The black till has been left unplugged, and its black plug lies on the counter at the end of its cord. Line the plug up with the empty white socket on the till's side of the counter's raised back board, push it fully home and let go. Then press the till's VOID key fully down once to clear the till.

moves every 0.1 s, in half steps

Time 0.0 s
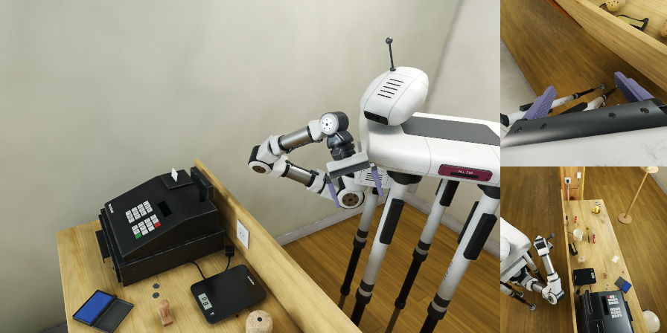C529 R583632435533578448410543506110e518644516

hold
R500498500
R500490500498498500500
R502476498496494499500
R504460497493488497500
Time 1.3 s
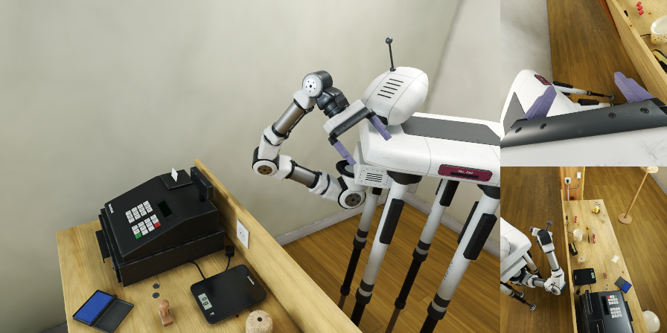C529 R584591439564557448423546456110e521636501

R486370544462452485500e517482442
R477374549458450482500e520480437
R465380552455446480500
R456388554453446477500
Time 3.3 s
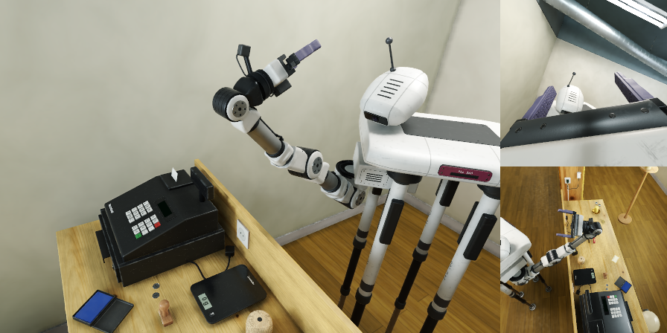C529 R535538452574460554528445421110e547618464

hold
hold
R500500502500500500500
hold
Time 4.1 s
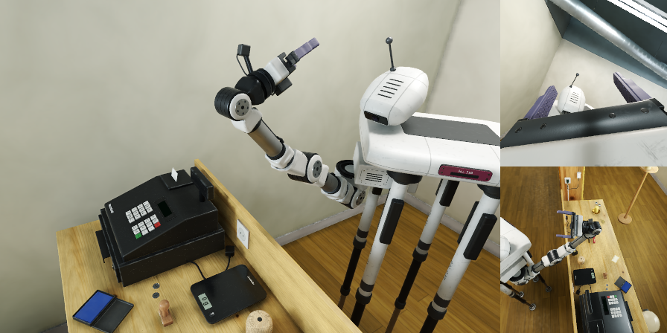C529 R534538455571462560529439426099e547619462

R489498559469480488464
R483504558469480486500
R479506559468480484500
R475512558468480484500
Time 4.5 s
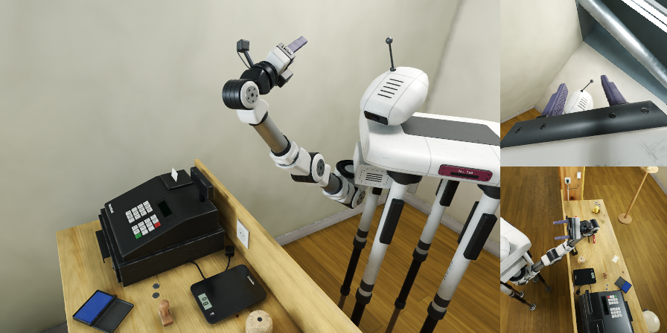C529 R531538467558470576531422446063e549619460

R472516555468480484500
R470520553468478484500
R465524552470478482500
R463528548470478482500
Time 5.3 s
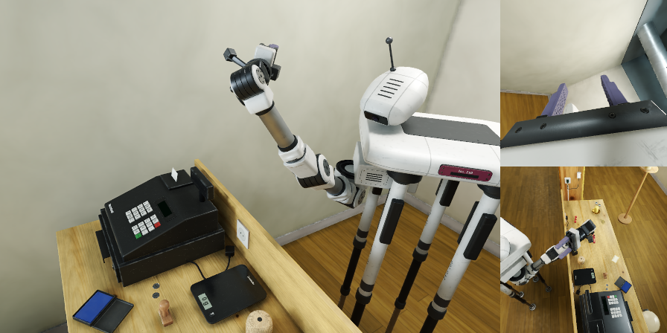C529 R517549487527497596516402493063e552620456

R453550532472478481500
R453554528471478479500
R453558522471478479500
R452562516471478479500
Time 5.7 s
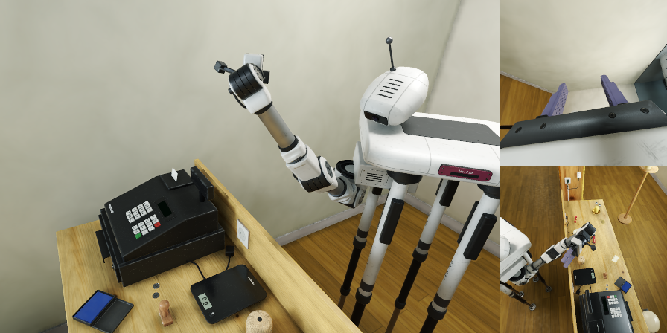C529 R507560493513514598500401514063e554621453

R453566511472478481500
R455570509474478481500
R454572505473476479500
R455576499473476479500
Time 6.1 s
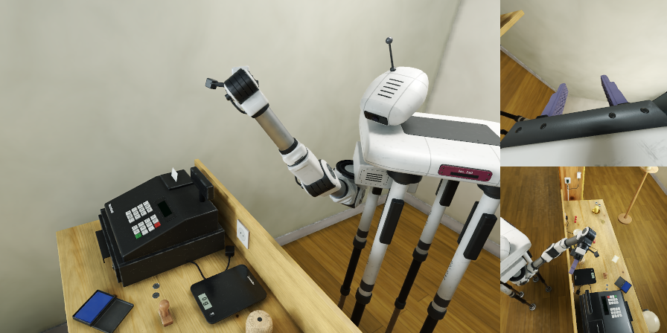C529 R497575495502532595482407531063e556622450

R458578494473478479500e504512487
R459582488473478479500
R460584484473478479500
R463586479473476479500
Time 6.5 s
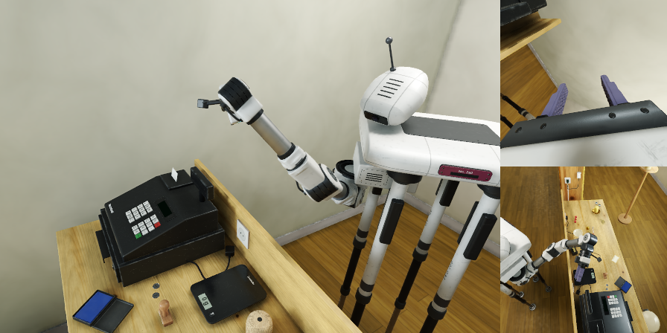C529 R489592493494549587462418544063e557625447

R468588474473476479500
R472592471473478479500e502524481
R475594466473478477500e501526484
R478596462475478476500
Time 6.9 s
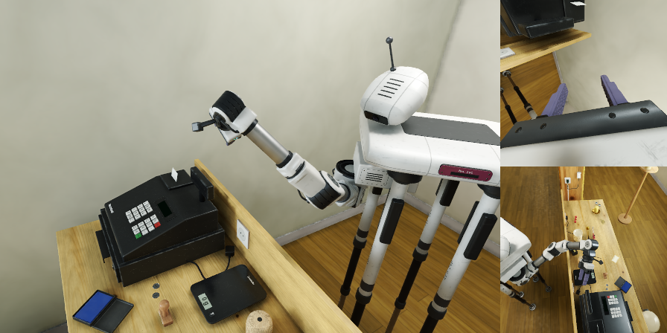C529 R483611487490566575442435550063e558629444

R485598456475478476500
R490598451473478479500
R494600448473478479500
R499602445475478476500
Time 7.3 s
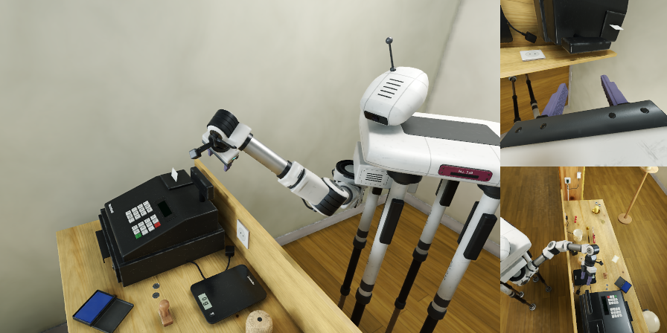C529 R481631478492580560425455549063e562632439

R507602442475478476500
R512602438473478477500
R516598438475480476500
R520586445477484478500
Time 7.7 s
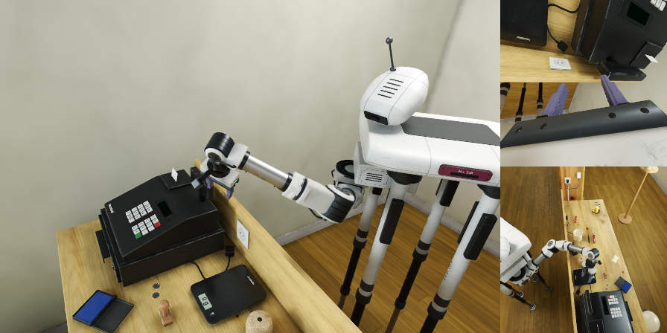C529 R483653466499590544412478543063e566635435

R519570453482486483500
R516550466487490488500
R512532477493494493500
R506516491495498497500
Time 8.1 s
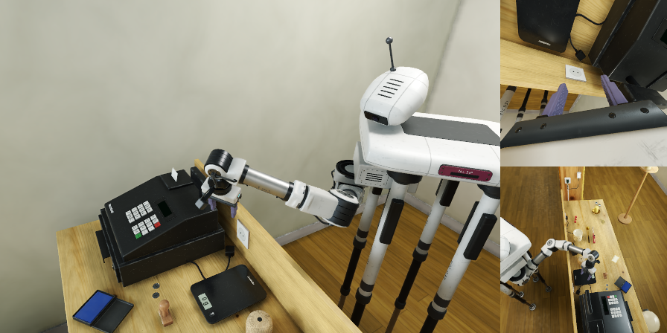C529 R487664458505593535408490538063e569636433

R503506495
hold
hold
hold
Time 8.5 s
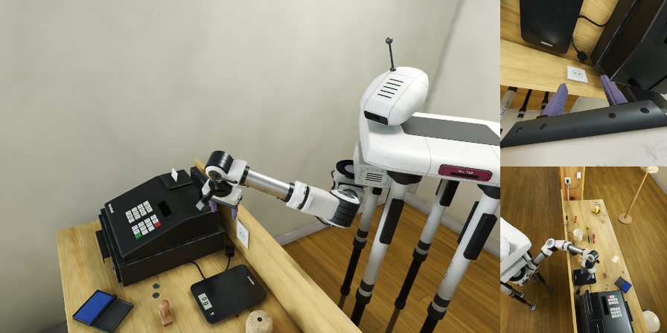C529 R487665458505594535408491538063e570636433

R500524508501492496487
R501552516504484491500
R503580524508478488500
R504594528509474486500
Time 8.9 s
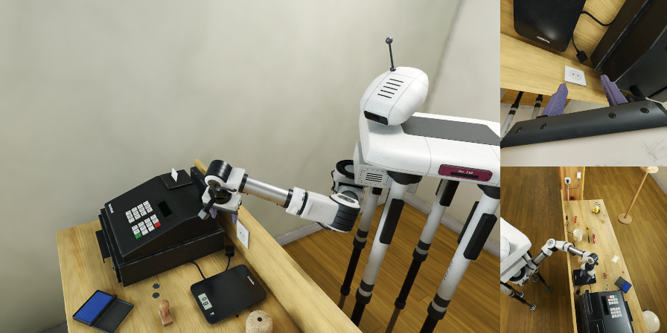C529 R487674461507592538404495529062e571640431

R504602532509472486500
R504602532509474486500
R506600531508476488500
R507598533506482491500
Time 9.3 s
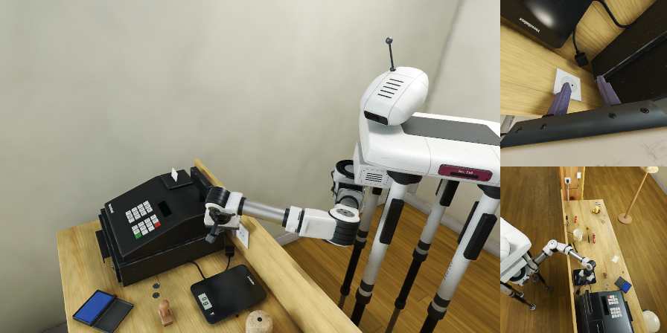C529 R489695468508589545401504510050e572649427

R507588533503490495500
R506574531502496498500
R507552523
R505534515
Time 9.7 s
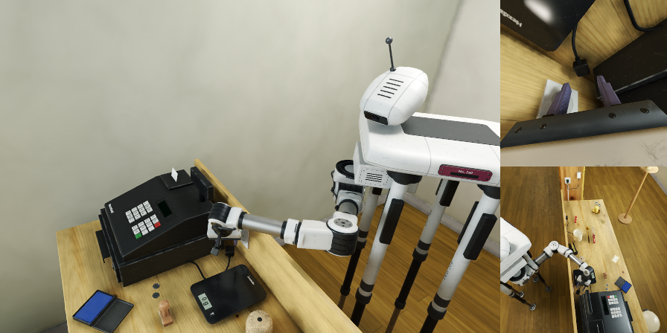C529 R490711474509588547400507505050e572656426

R504518507
hold
hold
hold
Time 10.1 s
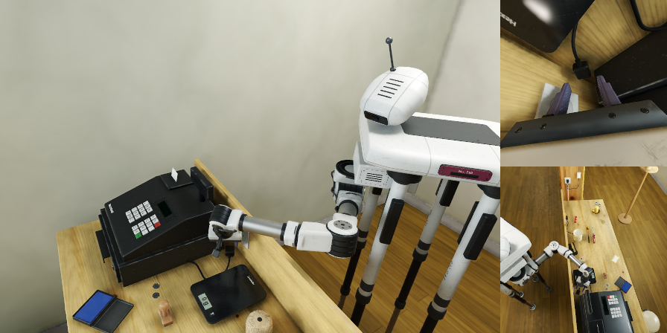C529 R490713475509588547400507505050e572657425

Re500488502
Re500462508
R500500500e499442515
Re498436519
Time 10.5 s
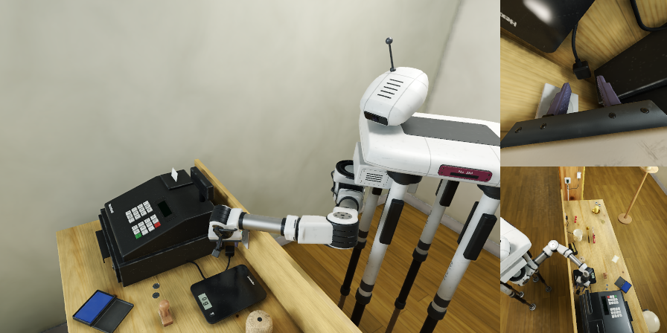C529 R490713475509588547400507505050e572651427

Re496438521
Re494444522
hold
hold
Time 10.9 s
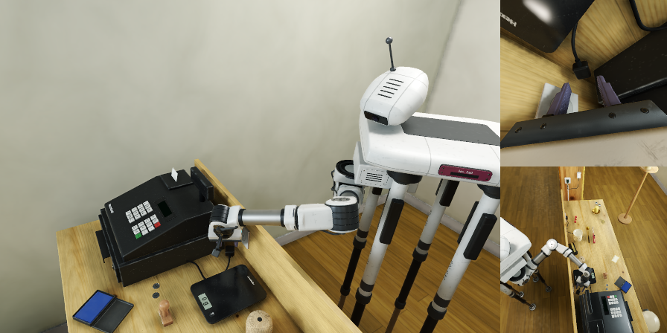C529 R490713475509588547400507505050e571640431

hold
R502522510498500498500e496522493
R504544520496500499500e492532491
R504548522496500499500e491528494
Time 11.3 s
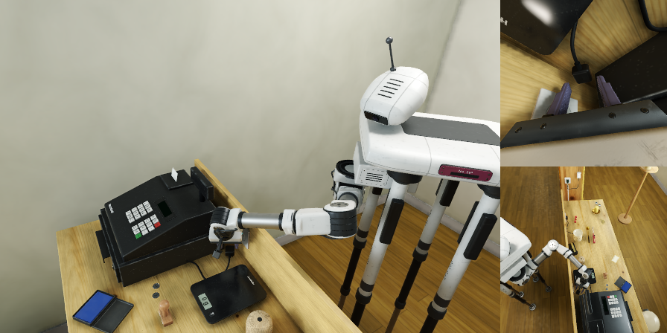C529 R491719478509589545400508505050e571644430

R503536514
R504526509
R504522507
R501516506
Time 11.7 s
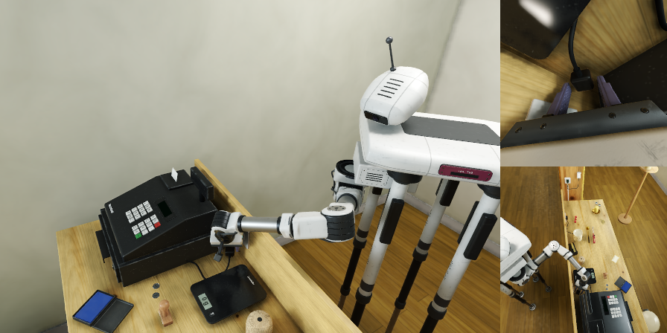C529 R491724480509589545400508505050e569646429

hold
R500502502
R500500500500500500460
R500502500500500500460
R500500500500500500460
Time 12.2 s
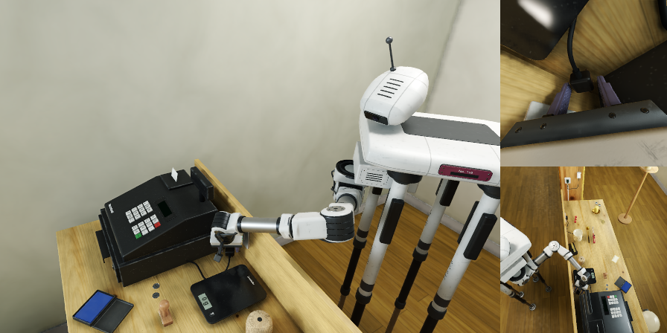C529 R491725480509589545400508505050e569647429

R502500500
hold
hold
hold
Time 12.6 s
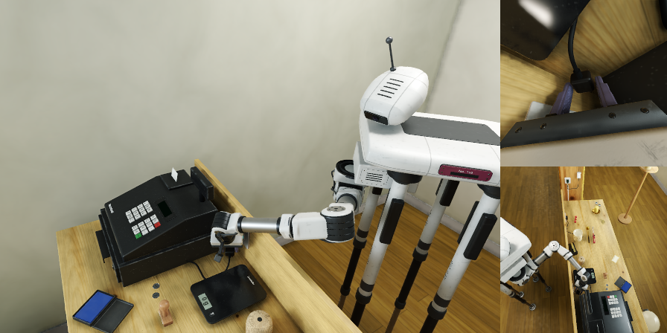C529 R492725480509589545400508505037e569647429

R498500500500500500460
R500500500500500500490
R500500500500500500490
R500500500500500500490
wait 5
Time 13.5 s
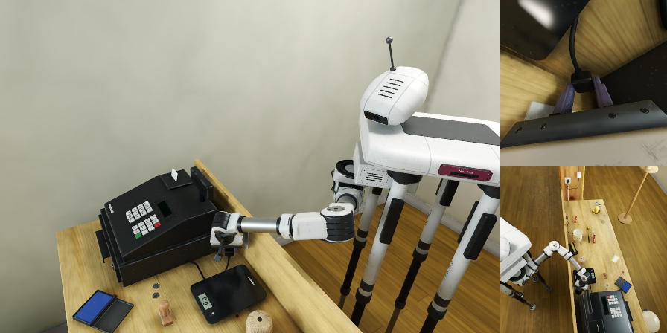C529 R492725480509589545400508505035e569647429

R500498498502512502508
R502496498504526501500
R501494496506532501500
R502494498506532501500
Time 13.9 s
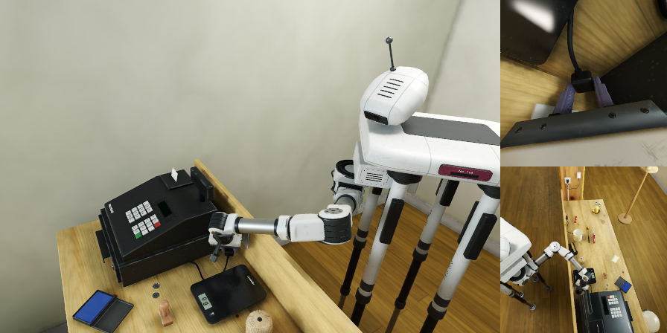C529 R492724480515588545402507519036e567649429

R504496497507532503508
R505498497507532503500
R506502499506532501500
R506502501504532501500
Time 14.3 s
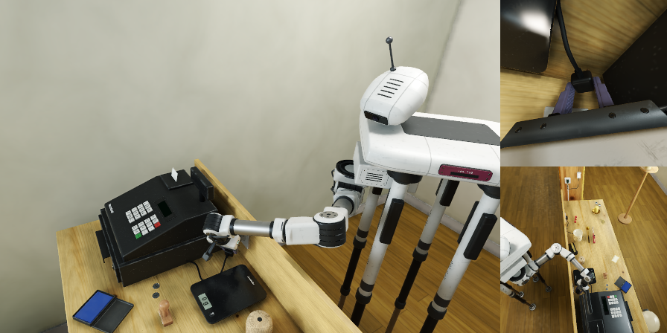C529 R493724479524586545409504541036e564653430

R508504500505532503500
R508504498507530503500
R501506494504520501500
R491506487498508502500
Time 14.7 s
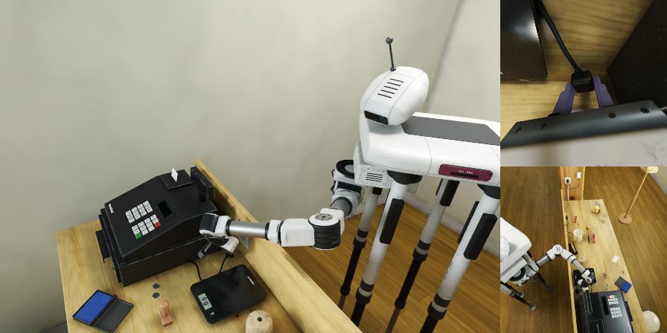C529 R494725479531585543419500558036e561656431

R488508482495502503500
R485510478491500506500
R486512480487500509500
R489514484486500511500
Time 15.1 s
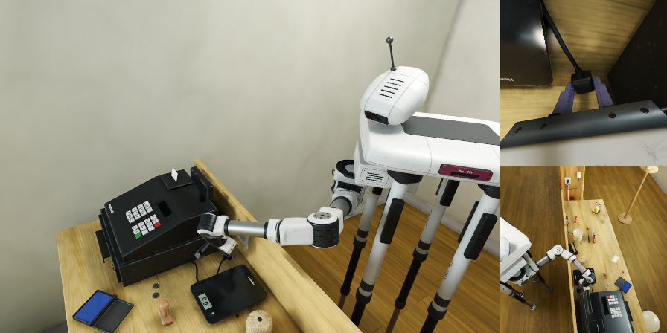C529 R492725475528588538420500559036e560654431

R492514489487500509500
hold
hold
hold
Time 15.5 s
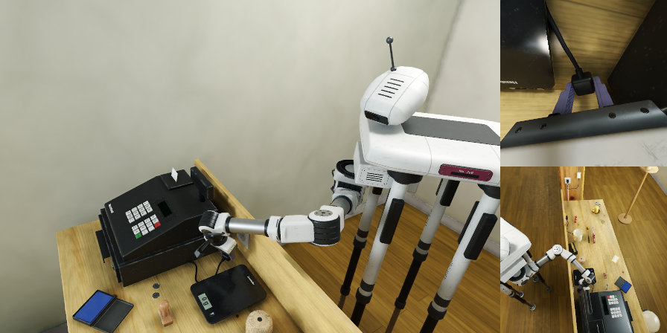C529 R491726474525590534420500560036e561653432

Re501486504
R500510498e496462513
Re493440524
Re490434531
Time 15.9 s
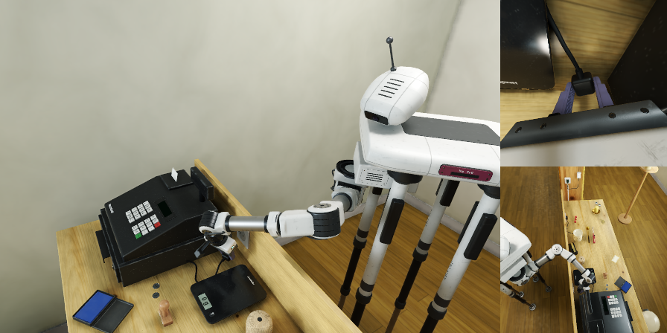C529 R491726474525591534420500559036e560646434

R500508498e487436535
Re485440538
Re487450535
hold
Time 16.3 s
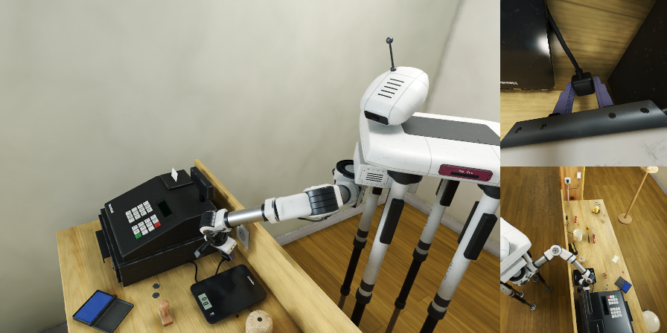C529 R491726474525591534420500559036e557634441

hold
R500506498498500502500
hold
hold
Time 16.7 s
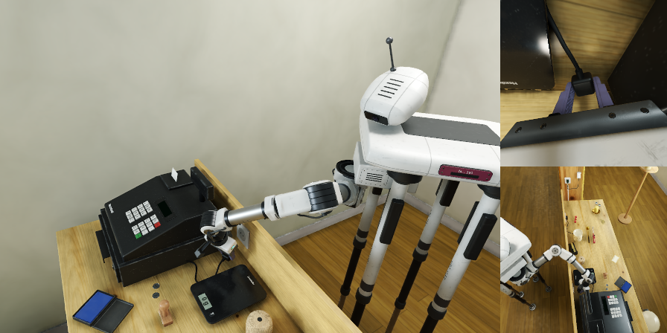C529 R491726474525591534420500559036e557633442

R500504500510498490500e493536485
R502504502525498481500e489580467
R505502503532500475500e487594468
R505502505532500475500
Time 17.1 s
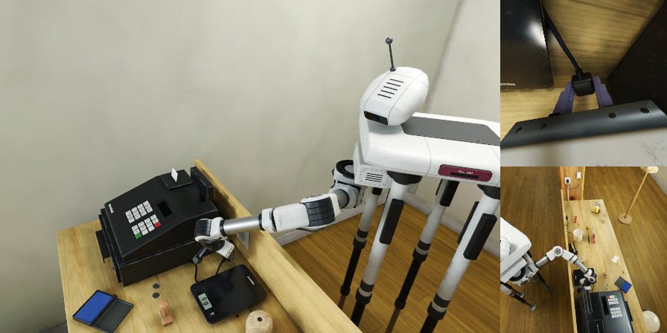C529 R491726475534582546419500559036e555645437

R505502507532500475500
R503504505530500478500
R500506500
R497508496500500500500
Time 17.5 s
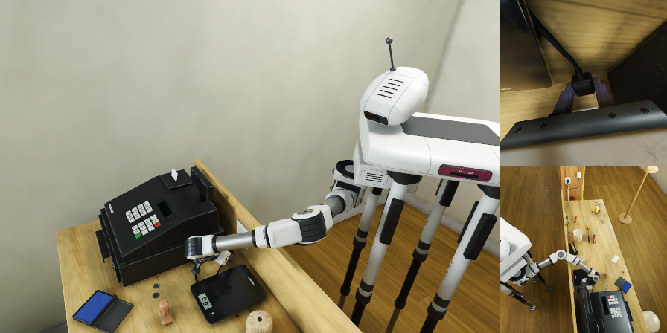C529 R492727475544567560419500559036e551657437

R497508495484500511500
R494510491473500520500
R492512489470500522500
R494512489472500522500
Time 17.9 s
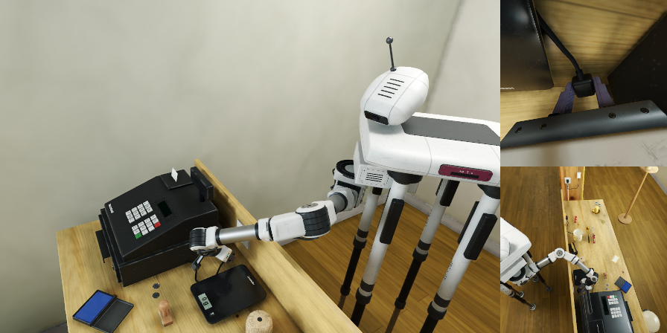C529 R491727474537579550420500559036e554650437

R496510493478500515500
hold
R497508495495498503500
hold
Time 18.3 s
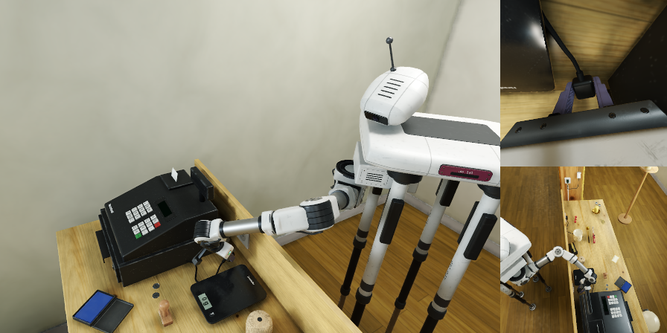C529 R491728474532584543420500559036e555645437

hold
hold
R501490494500504500490
R504474491502506498500
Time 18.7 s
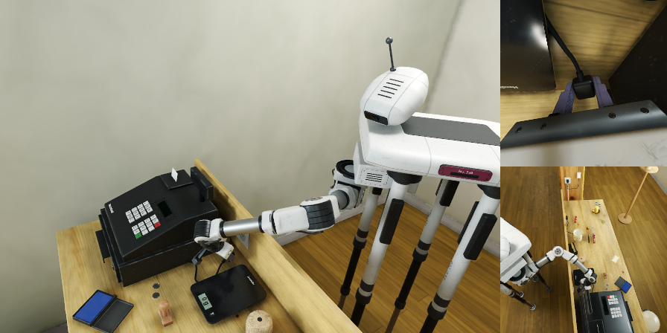C529 R491726473532585543420500560036e556645437

R509452492503510493500e504502497
R511438496506514491500e500506498
R511424502512520487500e487498509
R508416509513526485500e475492519
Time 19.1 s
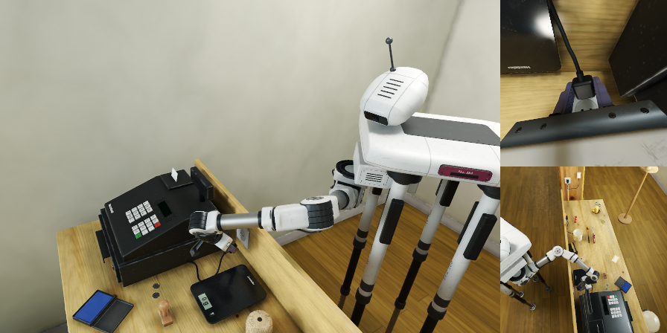C529 R493713472543579543428501569035e556645437

R509414513515528483500e467492527
R509416515515528483500e465492529
R507424513513526483500
R504438511509522486500e470480535
